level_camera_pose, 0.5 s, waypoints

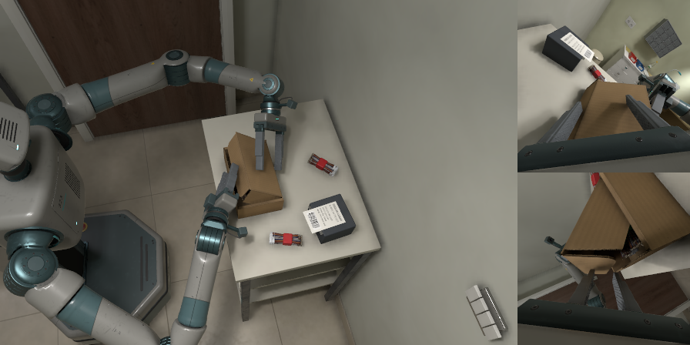R -56 1160 635, 17 24 96, -52 85 -12, 43. L 68 1180 668, -1 50 -87, -56 -72 -41, 105. Base. Camera 1296, 3 88 48, 100 -3 0
R486790409517524596448585488043 L517795417499550413444428459105 B500500500

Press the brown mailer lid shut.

R482801408512532594434573483040 L514798416512554417428448455104
